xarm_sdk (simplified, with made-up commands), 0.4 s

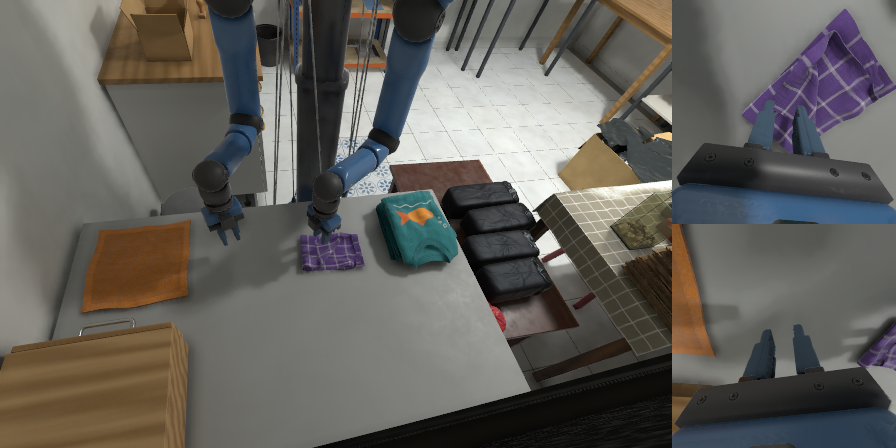R 408 -207 81, 11 8 -99, -59 81 0, 26. L 351 52 51, 0 0 -100, 70 71 0, 26. Base. Camera 921 42 900, -59 5 -81, -6 99 10
right.set_servo_cartesian([407.6, -207.1, 81.3, 180.0, 8.0, -144.0])
right.set_gripper_position(238)
left.set_servo_cartesian([350.7, 51.7, 50.8, -179.7, -0.1, 135.2])
left.set_gripper_position(238)
base.move(0.0, 0.0, 0.0)

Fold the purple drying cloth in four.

right.set_servo_cartesian([407.6, -207.0, 81.3, 180.0, 8.0, -144.0])
right.set_gripper_position(242)
left.set_servo_cartesian([349.4, 51.6, 30.9, -179.7, -0.2, 149.6])
base.move(0.1, 0.1, 0.0)
